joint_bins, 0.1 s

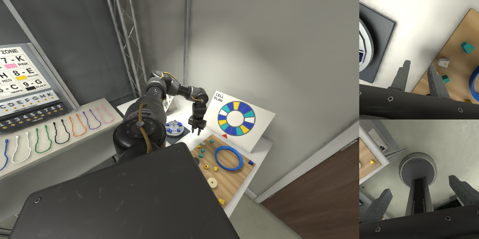R joints 117 11 -89 143 -72 20 -134, 303 -88 332, 0 0 -100, 0 -100 0, 110. L joints 82 73 -106 93 -67 -3 -36, 413 564 93, 0 0 -100, 57 -82 0, 34. Torso joints 854. Base. Head 67 41. Camera 82 78 718, 29 69 -66, 92 -39 0

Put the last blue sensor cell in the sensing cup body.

128 128 128 128 128 128 128 255 127 116 130 125 126 127 135 79 128 128 128 128 128 128
